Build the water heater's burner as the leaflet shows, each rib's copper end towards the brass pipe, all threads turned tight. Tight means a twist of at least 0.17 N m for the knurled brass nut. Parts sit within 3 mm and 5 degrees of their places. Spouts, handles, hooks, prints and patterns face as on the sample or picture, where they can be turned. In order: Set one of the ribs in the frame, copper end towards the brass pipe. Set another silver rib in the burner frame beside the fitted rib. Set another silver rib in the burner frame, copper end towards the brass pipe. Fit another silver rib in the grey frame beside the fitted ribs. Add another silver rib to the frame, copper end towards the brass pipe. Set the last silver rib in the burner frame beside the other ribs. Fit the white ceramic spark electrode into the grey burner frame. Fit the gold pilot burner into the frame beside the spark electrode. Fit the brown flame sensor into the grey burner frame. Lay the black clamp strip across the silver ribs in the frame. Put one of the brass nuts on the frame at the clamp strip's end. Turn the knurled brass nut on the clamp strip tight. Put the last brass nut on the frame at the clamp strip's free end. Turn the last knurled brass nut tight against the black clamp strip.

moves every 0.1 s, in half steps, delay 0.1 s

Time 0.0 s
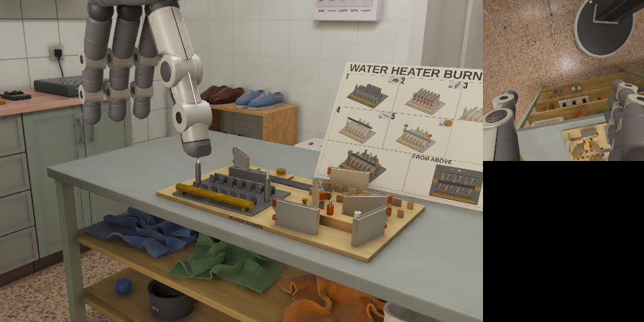C516 R475520372500600500441500581152t500408676i530590678m500590678r470590678e390403384

hold
Ri500503499r500503499
Ri500513494r500513494
Ri500520490r500520490
Ri500528483r500528483
Ri500522485r500522485
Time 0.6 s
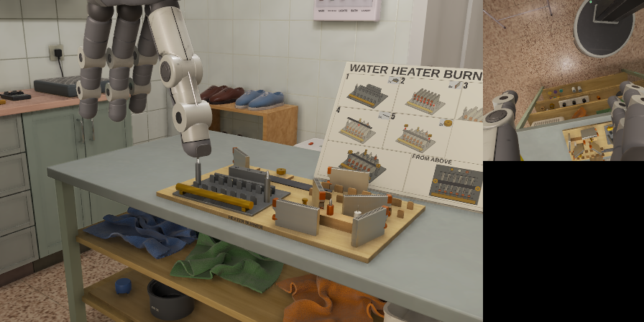C516 R475520372500600500441500581152t500408676i530610668m500590678r470610668e390403384

Ri500512491r500512491
Ri500506495r500506495
Ri500503497r500503497
hold
Ri500503498r500503498 B504500500
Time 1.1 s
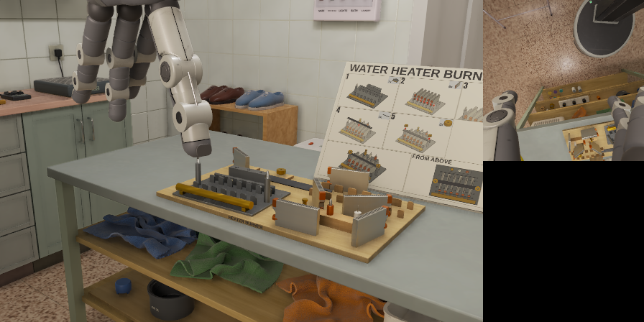C516 R475520372500600500441500581152t500407676i530622660m500590678r470622660e390403384

Ri500504496r500504496 B516500500
Ri500503497r500503497 B531500500
Ri500501499r500501499 B543500500
B552500500
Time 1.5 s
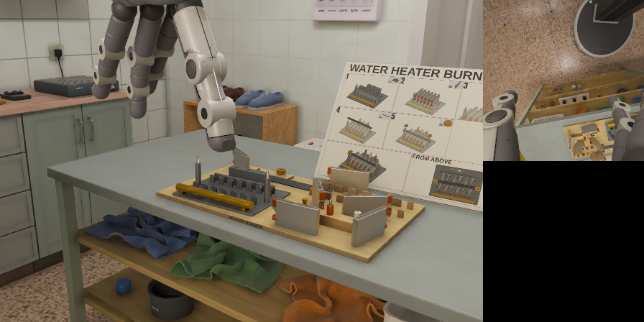C516 R485520379500600500441500581152t500407676i530625657m500590678r470625657e400403391

B556500499
B554500499
B549500500
B539500500
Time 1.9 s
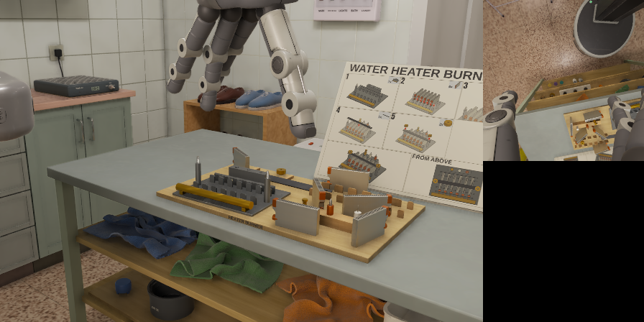C516 R505521393500600500442500581152t500407676i530625657m500590678r470625657e419403405

B526500500
B511500500
hold
hold
